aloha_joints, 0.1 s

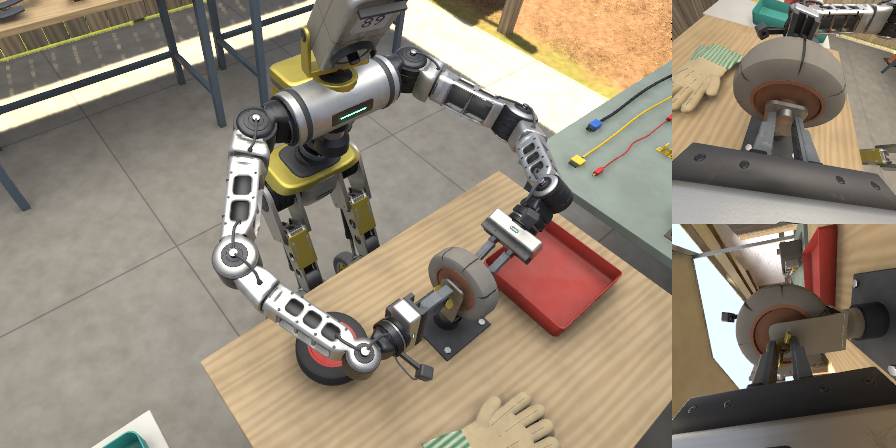R joints 72 40 -79 62 -9 71 -12, 547 -106 150, -3 100 0, 7 0 -100, 18. L joints 79 27 -70 73 -63 63 -51, 545 -9 149, 2 -82 -57, -100 -3 0, 23. Torso joints 369. Base. Camera 777 -563 918, -50 40 -77, 59 81 3
[1.376, 0.472, -1.215, 1.278, -1.103, 1.101, -0.897, 0.21, 1.253, 0.699, -1.377, 1.079, -0.164, 1.231, -0.208, 0.16, 0.369, 0.000, 0.000, 0.000]

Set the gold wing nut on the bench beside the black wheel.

[1.376, 0.472, -1.215, 1.279, -1.105, 1.099, -0.899, 0.00, 1.232, 0.695, -1.333, 1.076, -0.202, 1.237, -0.375, 0.00, 0.369, 0.000, 0.000, 0.000]
